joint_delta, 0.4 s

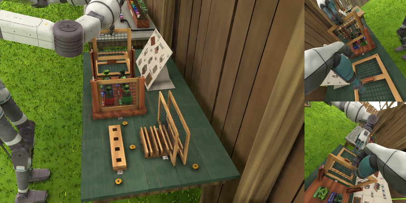R joints 86 20 -77 87 99 -62 -30, 658 166 377, -1 8 -100, 0 100 8, 3, tips 21 47 153, 33 70 154, 9 70 154. L joints 51 60 -35 82 102 -85 -69, 641 455 275, 0 0 -100, -17 99 0, 119, tips 22 14 152, 30 -130 154, 6 -130 154. Torso joints 564. Base. Camera 570 -1377 939, 18 79 -58, 98 -20 3

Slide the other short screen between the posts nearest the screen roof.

R452498469483475547469497t502517494i498492497m500492496 L501500500500500500500500 B500500500
